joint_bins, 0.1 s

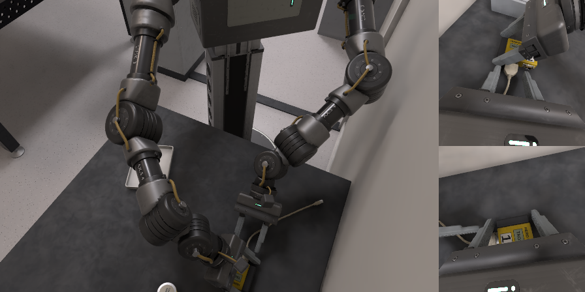R joints 59 25 -50 48 -59 -7 -143, 720 -216 877, 38 52 -77, 80 -60 0, 80. L joints 71 -11 -111 61 -14 -34 -73, 640 -195 887, 65 -48 -59, -59 -80 0, 47. Torso joints 798. Base. Camera 874 -334 1687, -56 15 -82, 27 96 0

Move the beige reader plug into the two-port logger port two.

128 128 128 127 128 129 127 185 128 128 128 128 128 128 128 109 128 128 128 128
